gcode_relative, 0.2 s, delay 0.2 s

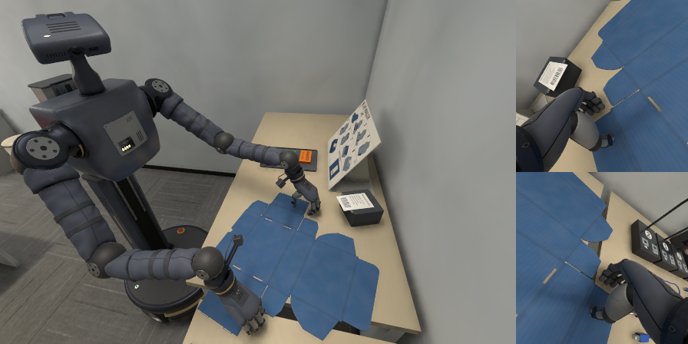R 639 -252 20, -16 3 -99, 98 -14 -16, 51, tips 15 14 124, 21 80 125, 4 80 125, -12 81 122, -27 83 109. L 701 172 20, -16 2 -99, -98 14 17, 51, tips 15 -13 124, 21 -80 125, 4 -80 125, -12 -81 122, -28 -83 109. Base. Camera 809 -475 721, -32 72 -62, 93 37 -6

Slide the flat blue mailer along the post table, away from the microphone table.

T1 G91 G1 X-5.5 Y1.0 Z1.3 A0.0 B0.0 C0.0 S52.1
T1 M100 (index) -0.1 1.0 0.4
T2 G91 G1 X-6.0 Y0.7 Z1.2 A0.0 B0.0 C0.0 S52.5
